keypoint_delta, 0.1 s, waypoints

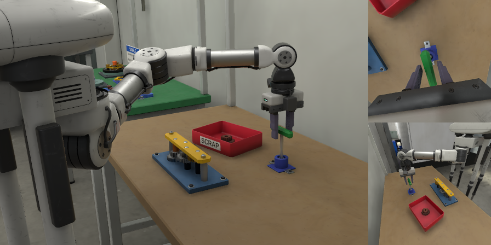R 261 412 1172, 0 100 -1, 92 0 40, 38. Base. Camera 1340, -2 30 95, 100 5 0

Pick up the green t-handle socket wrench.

R500500500527499512473499487 B500500500
